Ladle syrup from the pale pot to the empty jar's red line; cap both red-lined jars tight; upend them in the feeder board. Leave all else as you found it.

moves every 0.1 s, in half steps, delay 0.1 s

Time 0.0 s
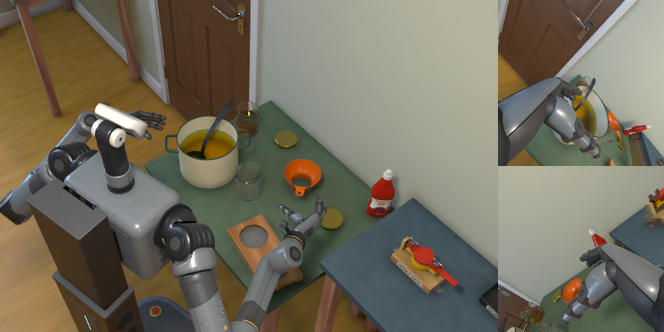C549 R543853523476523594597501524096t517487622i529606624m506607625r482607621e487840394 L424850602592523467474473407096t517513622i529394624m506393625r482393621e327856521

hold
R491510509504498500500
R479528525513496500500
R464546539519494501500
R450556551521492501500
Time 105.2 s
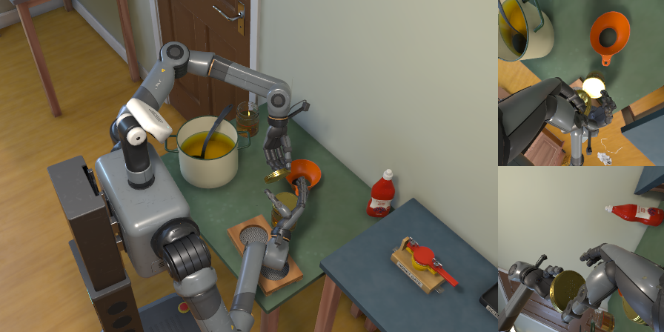C549 R532853541465451580592498539096t517487622i529606623m506607624r482607621e489867414 L534838552533549420543416466000t517461623i524442624m506449624r487448621e445782607

hold
R497498499495496507500
R494498501492492515500
R492498502488488520500
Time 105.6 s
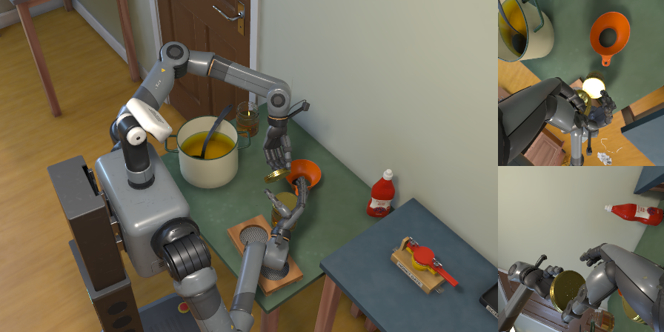C549 R532853541465452580591501541096t517487622i529606623m506607624r482607621e489867413 L534838552533549420543416466000t517461623i524442624m506449624r487448621e445783607

R491496505484486522500
R491496505485486524500
R492496506487486523500
R492494511490488519500
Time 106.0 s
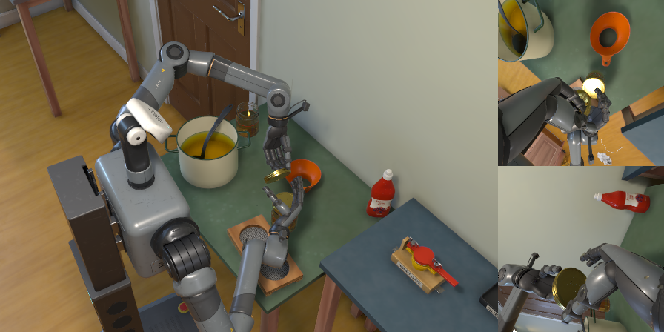C549 R530852542465454581585520548096t517487622i529606623m506607624r482607621e489865410 L534838552533549420543416466000t517461623i524442624m506449624r487448621e445783607

R493492513491492514500
R492490515495494512500
R492492515497494511500
R493492513496494509500
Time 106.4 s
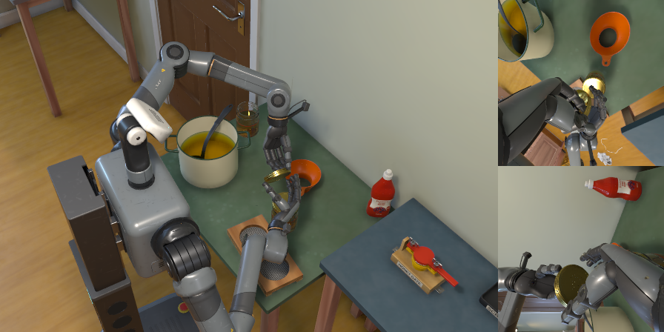C549 R528851544464455582579533552096t517487622i529606623m506607624r482607621e489865410 L534838552533549420543416466000t517461623i524442624m506449624r487448621e445783607

R497494511497496506500
R498496505 Lt501485495r500505498
hold
hold
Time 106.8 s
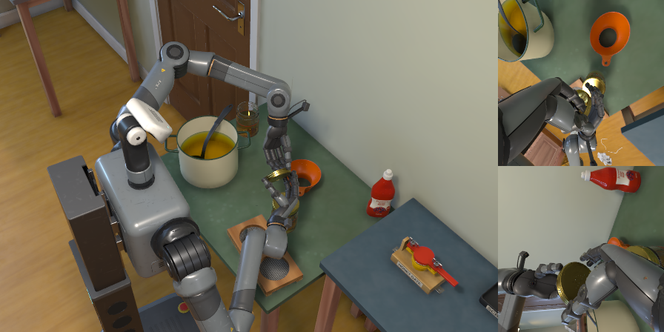C549 R527850547464455582575538554096t517487622i529606623m506607624r482607621e489866412 L534838552533549420543416466000t517461623i524442624m506449624r487448621e445783607

R500498500t500505502i499490502m500493501r500495500
R499498503500498500500t500510502m500488501r501489500
Rt500510501i499492501m500488500r501488500
Ri500495500m500496500r501491500
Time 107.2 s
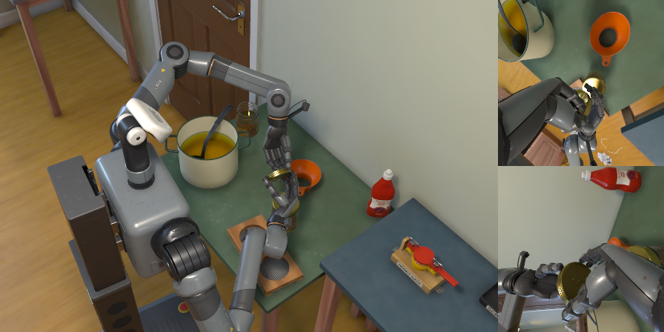C549 R527849547463455581575538555091t517492623i528598625m506600625r483601621e490866412 L534838552533549420543416466000t517462623i524442624m506449624r487448621e445783607

Rt500507502i500497501
Rt500525503i499488502m500494500
Rt502543499i498478501m500488499
Rt503548496i498474500m500485499
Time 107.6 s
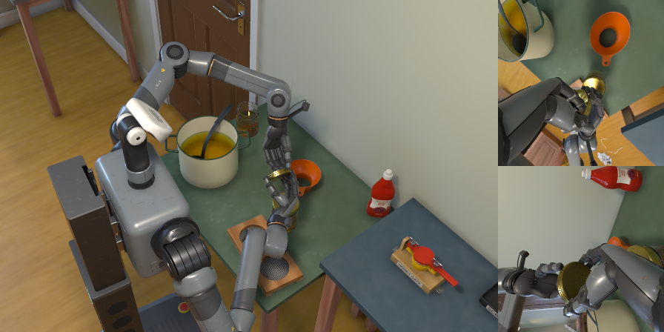C549 R527849547463455581575538555084t517496624i528596625m506598625r483592621e490866412 L534838552533549420543416466000t517462623i524442624m506449624r487448621e445783607

Rt503546496i498473500 Lt501489496i500507498m500503499r500504498
Rt504545496i498473500m500484500 L499498498t500496499i500502500m500501500r500501499
Lt500501500i500499500m500499500r500499500
Lt500501500
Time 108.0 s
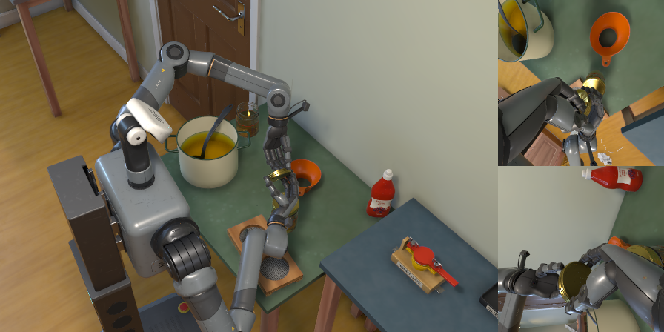C549 R527849547463455581575537555082t515499624i528596625m506598624r483592621e490866412 L534838552533549420543416466000t517462623i524442625m506449624r487447621e445783607

Lt500502499i500498499m500498499r500499500
Lt500502500i500498500m500498500r500498500
Lt500506500i501494500m500492500r499494500
Lt500511500i501489500m500485500r499488499
